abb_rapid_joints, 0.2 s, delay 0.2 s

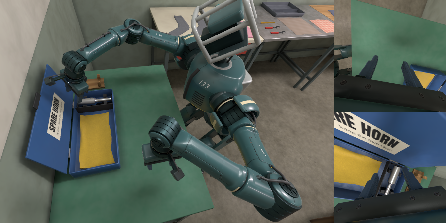R joints 112 11 -110 55 96 -86 9, 638 -128 966, 29 -20 -94, 48 -82 33, 59. L joints 134 63 -110 112 -65 102 -48, 378 292 1000, -1 1 -100, 100 -10 -1, 60. Torso joints 263. Base. Camera 476 481 1573, -27 -54 -80, -94 33 9
T_ROB_R: MoveAbsJ [112.1,10.6,-109.5,54.7,96.2,-85.8,9.3], vmax, fine, tool0;
T_ROB_R: g_MoveTo 59.3;
T_ROB_L: MoveAbsJ [133.7,62.6,-109.9,111.7,-65.1,101.6,-47.6], vmax, fine, tool0;
T_ROB_L: g_MoveTo 59.8;
Set_torso [262.9];
Set_base [0.0,0.0,0.0];

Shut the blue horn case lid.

T_ROB_R: MoveAbsJ [116.8,5.4,-109.8,54.1,89.3,-78.2,-11.2], vmax, fine, tool0;
T_ROB_R: g_MoveTo 65.3;
Set_base [0.0,0.1,0.0];
